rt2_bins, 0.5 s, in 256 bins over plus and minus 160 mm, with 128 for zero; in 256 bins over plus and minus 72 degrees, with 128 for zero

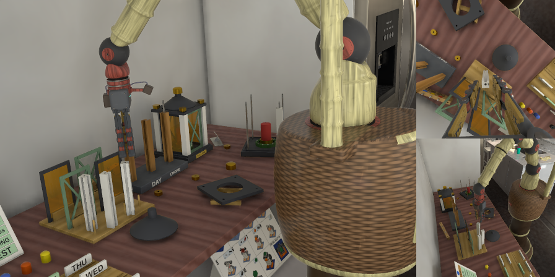R 596 221 224, 0 -1 -100, -67 74 0, 35. Base. Camera -476 1175 697, 60 -74 -31, -79 -61 -7

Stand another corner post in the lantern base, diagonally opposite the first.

0 129 139 127 128 128 126 188 128 128 128
